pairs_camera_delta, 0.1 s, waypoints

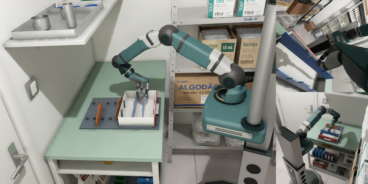R 36 15 1473, 16 96 24, 96 -9 -28, 0, tips 16 40 124, 18 53 125, 7 45 62. Base. Camera 920, -8 -85 -53

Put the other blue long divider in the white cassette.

position x=+0 y=+9 z=+5 rotation rx=+0.2 ry=-0.2 rz=-0.1 thumb thumb_x=+1 thumb_y=+11 thumb_z=-4 index index_x=+1 index_y=-11 index_z=-4 middle middle_x=+0 middle_y=+0 middle_z=+0 | base forward=+0 left=+0 turn_left=+0.0
